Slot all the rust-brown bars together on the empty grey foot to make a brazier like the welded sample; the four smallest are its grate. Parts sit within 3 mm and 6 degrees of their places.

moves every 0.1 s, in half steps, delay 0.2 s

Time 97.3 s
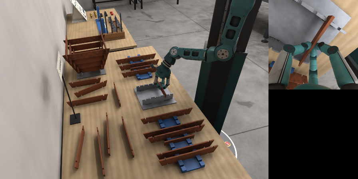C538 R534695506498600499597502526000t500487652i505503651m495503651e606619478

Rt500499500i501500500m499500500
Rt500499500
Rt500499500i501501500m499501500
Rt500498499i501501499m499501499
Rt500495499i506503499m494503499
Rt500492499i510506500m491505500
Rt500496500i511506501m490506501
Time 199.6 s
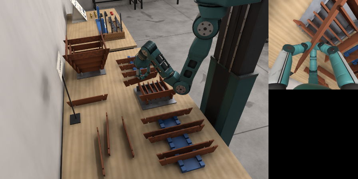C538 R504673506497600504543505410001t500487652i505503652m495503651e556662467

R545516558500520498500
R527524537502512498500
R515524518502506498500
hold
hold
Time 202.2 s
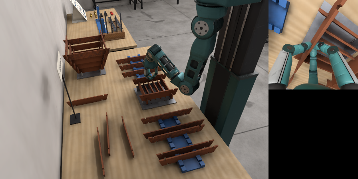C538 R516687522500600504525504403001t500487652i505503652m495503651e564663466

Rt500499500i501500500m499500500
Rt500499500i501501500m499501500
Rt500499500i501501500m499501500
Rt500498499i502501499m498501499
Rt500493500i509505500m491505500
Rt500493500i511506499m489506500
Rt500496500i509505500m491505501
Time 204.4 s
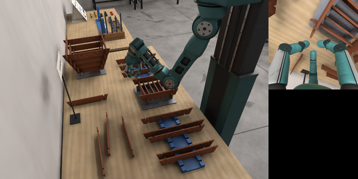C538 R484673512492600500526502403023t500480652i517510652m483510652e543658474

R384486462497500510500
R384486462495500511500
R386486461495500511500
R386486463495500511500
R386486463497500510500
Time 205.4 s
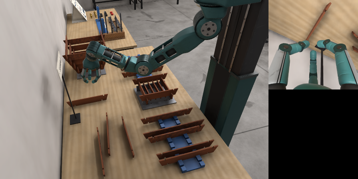C538 R423667491476597494526500403023t500480652i517510652m483510652e505631470

R481512497
hold
R500500502500500502500
hold
hold
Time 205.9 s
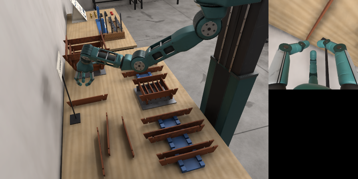C538 R416669489474596493526500403023t500480652i517510652m483510652e500624469

hold
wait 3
R500504500
R500516500e500516500
R500532500e500534500
R500544500e500544500
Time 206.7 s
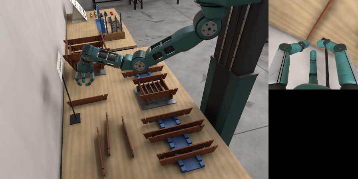C538 R416670489473596493526500403023t500480652i517510652m483510652e500625469

R498552500e502546500
R500552500e502546500
R500544500e502544500
R500542500e500542500
R500542500e500542500
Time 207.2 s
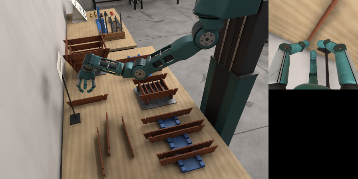C538 R416683489474596493526500403023t500480652i517510652m483510652e500636469

R500536500e500542500
R500522500e500534500
R500506500
hold
hold
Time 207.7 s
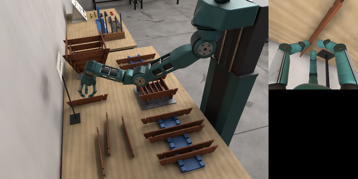C538 R416692489473596493526500403023t500480652i517510652m483510652e500647469

hold
hold
R500516500
R502530500
R502534500
R500530500
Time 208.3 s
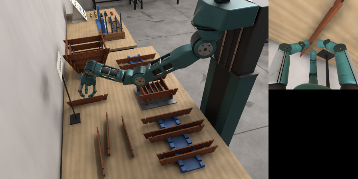C538 R416693489473596493526500403023t500480652i517510652m483510652e500647469

R500526500
R500522500t500502500i498499500m502499500
R500514500t500504500i496498500m504498500
R500506500t500504500i496498500
Rt500504500i496497500m504498500
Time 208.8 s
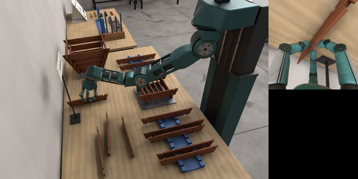C538 R416701489474596493526500403023t500480652i517510652m483510652e501649469

Rt500504500i496497500m504498500
Rt500504500i496497500m504498500
Rt500500501i495497500m504497500
Rt500499500i495497500m501500500
Ri494497499
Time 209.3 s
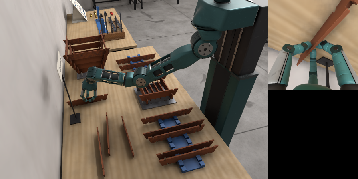C538 R416701489473596493526500403011t500486653i512507653m488507653e501649469

Rt500502499m501499499
Rt500512494i487493491m513492492
Rt500522488i477487481m524486482
Rt500528483i470483472m530483475
Ri472484475
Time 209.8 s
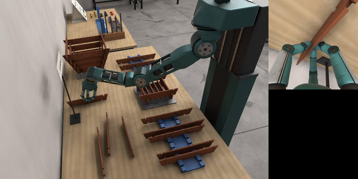C538 R416701489474596493526500403005t500485653i507504653m492505651e501649469

Ri472484475
R500496500
Rm527485477
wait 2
R500494500
R500488500e500492500
R500478500e500482500
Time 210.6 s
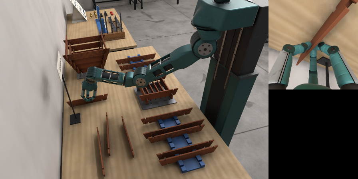C538 R416702489474596493526500403001t500487652i505503651m495503650e501649469

R500468500e500472500
R502458500e500466500
R502452500e500462500
R502448500e500460500
R502450500e500460500
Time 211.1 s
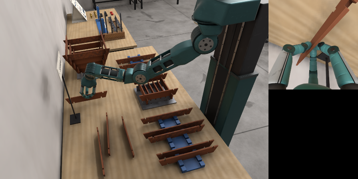C538 R416694489473596493526500403001t500487652i505503651m495503650e501643469

R502452500e500460500
R502456500e500460500
R500456500e500458500
R500456500e500458500
R500456500e500460500
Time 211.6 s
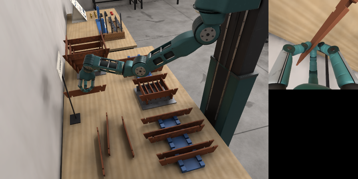C538 R416682489474596493526500403001t500487652i505503651m495503650e501632469

R502460500e500462500
R502456500e500462500
R502456500e500460500
R502454500e500458500
R502454500e500458500
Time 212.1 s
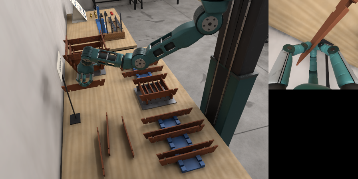C538 R416671489474596493526500403001t500487652i505503651m495503650e501621469

R500454500e500458500
R500458500e500460500
R502456500e500460500
R502454500e500460500
R502456498e500460500
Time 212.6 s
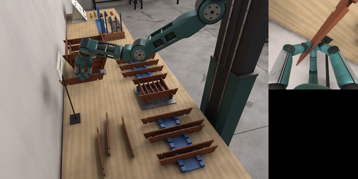C538 R416660489474596493526500403001t500487652i505503651m495503650e501610469

R502458500e500460500
R502456500e500458500
R500454500e500458500
R500458500e500460500
R502458500e500462500
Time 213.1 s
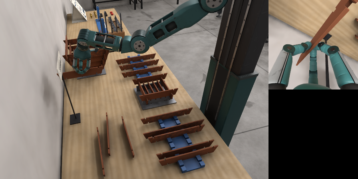C538 R416648489474596493526500403001t500487652i505503651m495503650e501598469

R502456500e500460500
R502456500e500460500
R502460500e500460500
R502468500e500460500
R502478500e500472500
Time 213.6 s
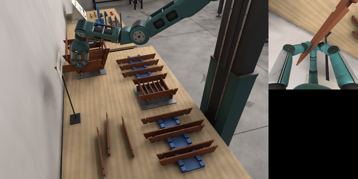C538 R416637489474596493526500403001t500487652i505503651m495503650e501587469

R502486500e500488500
hold
hold
hold
hold
R525500509500510500500
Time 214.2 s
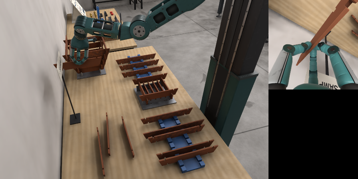C538 R416634489474596493526500403001t500487652i505503651m495503650e501581469

R553508521500520500500
R579518529502528500500
R595522533502534502500
R608526535500538500500
R612526535500540500500
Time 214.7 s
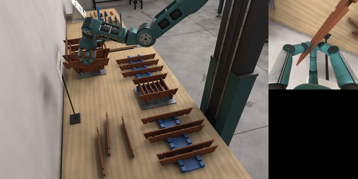C538 R428637494473596498510501400001t500487652i505503651m495503650e509590469

R611526531500540498500
R613528529500540498500
R613528527502540498500
R614528524502540498500
R614528520502540498500
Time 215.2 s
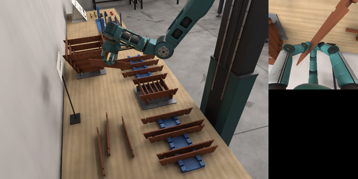C538 R459645503473596508472501404001t500487652i505503651m495503650e529607469

R615528516500540498500
R617528514500540500500
R615528512502540500500
R615530512504538501500
R617530510505536505500
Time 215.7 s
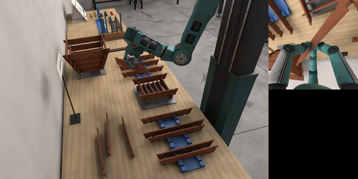C538 R490653508478596518439501421001t500487652i505503651m495503650e551616466

R616530506505536505500
R615530502503538504500
R613530496500538502500
R608532489500536500500
R591530487497534496500
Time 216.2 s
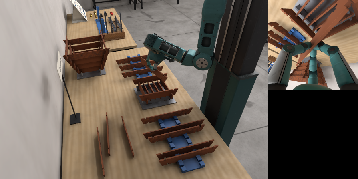C538 R522662511482594528415499447001t500487652i505503651m495503650e574619459

R573530488495530495500
R547530491495524493500
R523528495495516493500
R506516499495508495500
R500504500
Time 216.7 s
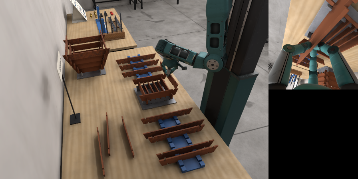C538 R542671508493596529404501473001t500487652i505503651m495503650e585617452

hold
hold
hold
hold
R500498500
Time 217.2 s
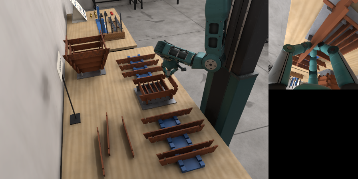C538 R543673508495596527403503475001t500487652i505503651m495503650e584617452

hold
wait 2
R500506500498500500500
R500512500
R500512502498498500500
R502512500
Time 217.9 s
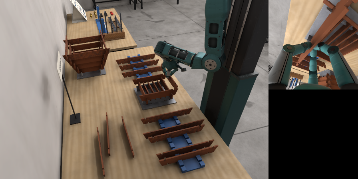C538 R543675508495596526403502475001t500487652i505503651m495503650e583617453

R504514497
R504514497
R498508500
R493502505
R498502502
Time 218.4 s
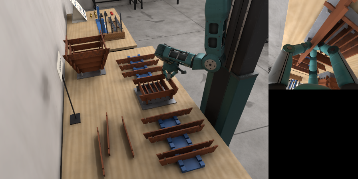C538 R543679508495597526404502474001t500487652i505503651m495503650e583617452

R506502499
R504500497
R497500496
R498506498
R500508500
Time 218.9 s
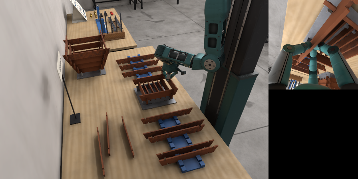C538 R543680508495597526404502474001t500487652i505503651m495503650e583617452

R502504500
hold
hold
R500502500t500514493i484491489m515492490
Rt500499500i499500500m501500500
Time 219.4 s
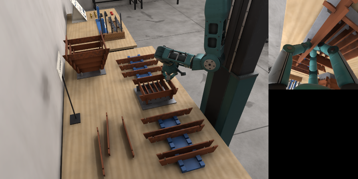C538 R543681508495596526404502474001t500487652i505503651m495503650e583618453

Ri501500500m499500500
Rt500499500i501501500m499501500
Rt500499499i501501499m499501499
Rt500498499i502501499m498501499
Rt500494500i509505500m492505501
Ri511506501m490506502
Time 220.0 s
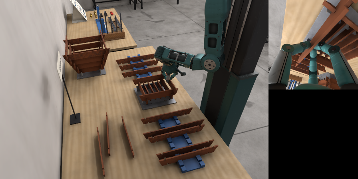C538 R542682508495596526404502474006t500484653i508504652m492504650e583618453

Rt500497500
Rt500501500i504502501m496502501
R500500500t500502500
Ri499499500
hold
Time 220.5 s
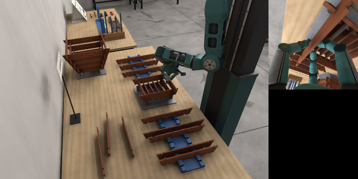C538 R543682508495597526404502474025t500479652i518510652m483510652e583618453

hold
R500470500i501500500
R494442497502498502500
R465436483506486513500
R433448467510476525500
R409472454504478530500
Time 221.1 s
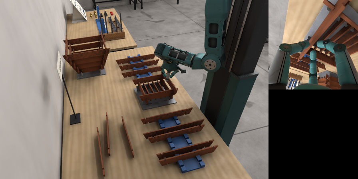C538 R542675508494596526404502473023t500480652i517510652m483510652e584617452

R396494446498482529500
R396510434492488527500
R404520421483494525500
R413524411478496519500
R420524404478498515500
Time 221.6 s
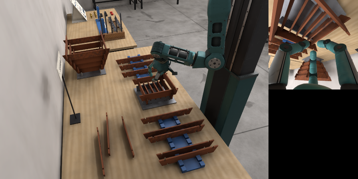C538 R518669495467591525412479457024t500480652i518510652m483510652e585617457

R425524397475502512500
R431524395475504508500
R436524392476504503500
R442524389476504499500
R447524384479506493500
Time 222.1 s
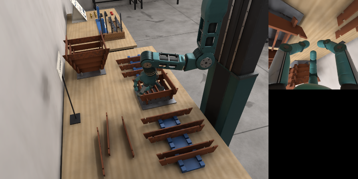C538 R496675468455589508416460464024t500480652i518510652m483510652e573619460

R455524381482504486500
R467526379487502480500
R478530384492502475500
R482530400496500474500
R485528421499500480500
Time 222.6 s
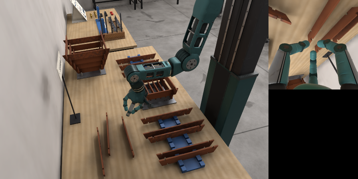C538 R483682436463593495411463474024t500480652i518510652m483510652e551616454

R489530449498500488500
R494530473
R499518490
R500506498
hold
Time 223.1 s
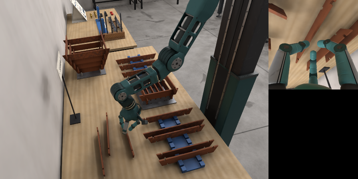C538 R480691417477597495406476474024t500480652i518510652m483510652e533607442

hold
hold
hold
R500514502498498500500
R500528502
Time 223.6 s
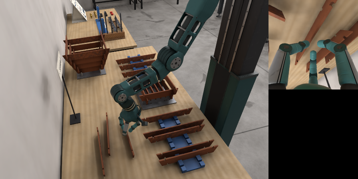C538 R480692417477597494406476474024t500480652i518510652m483510652e532607442

R500532502
R498528500
R498524498
R500520500t500503500i498499500m501499501
R502514500t500505500i496498500m503498501
